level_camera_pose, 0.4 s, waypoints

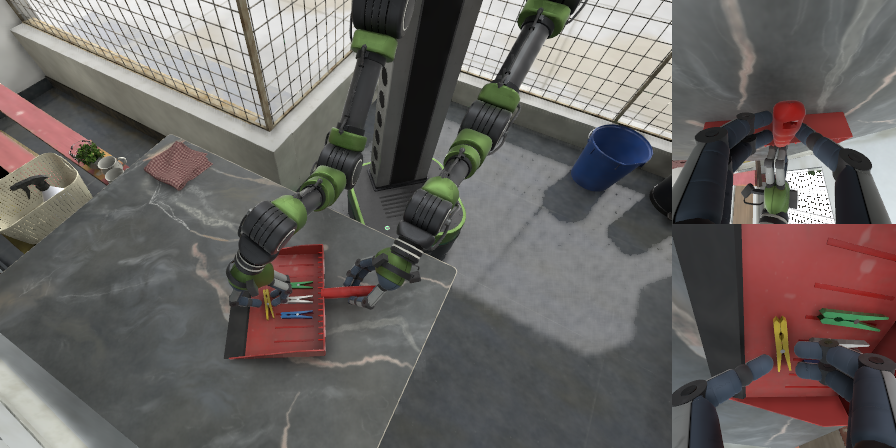R -163 745 264, 13 97 -18, 96 -8 29, 20, tips 0 -19 129, 12 18 131, -12 18 130. L 29 717 279, -65 75 -15, 2 -17 -98, 22, tips 0 19 145, 12 -21 147, -12 -19 146. Camera 767, -1 84 54, 100 1 0
R459686316513597482596492529020t500500500i500500500m500500500 L507679320435575485502483402022t500500500i500500500m500500500

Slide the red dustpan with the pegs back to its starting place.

R466673322516593466598488516034t500493500i500507500m500507501 L507677320435575485502483402049t500514500i500488500m500486500
